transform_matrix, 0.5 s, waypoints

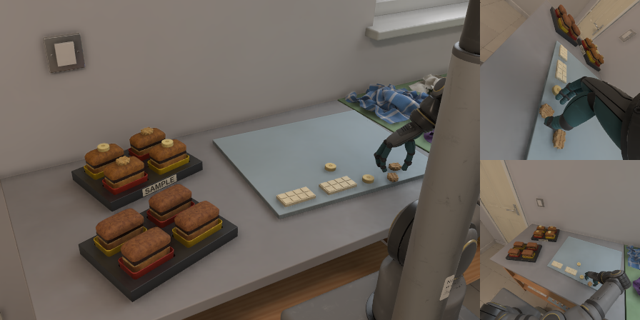R 435 -308 48, 0 0 -100, 41 91 0, 38, tips 13 14 105, 17 64 105, 3 64 106. Base. Camera -325 532 693, 76 -41 -51, -47 -88 1
matrix: -0.911 0.413 0.000 0.435 0.413 0.911 -0.002 -0.308 -0.001 -0.001 -1.000 0.048; gripper: 0.038; thumb: 0.013 0.014 0.105; index: 0.017 0.064 0.105; middle: 0.003 0.064 0.106
base: 0.000 0.000 0.000

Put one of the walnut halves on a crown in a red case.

matrix: -0.911 0.412 0.000 0.435 0.412 0.911 -0.002 -0.308 -0.001 -0.002 -1.000 0.026; gripper: 0.025; thumb: 0.013 0.021 0.105; index: 0.017 0.057 0.105; middle: 0.003 0.056 0.106
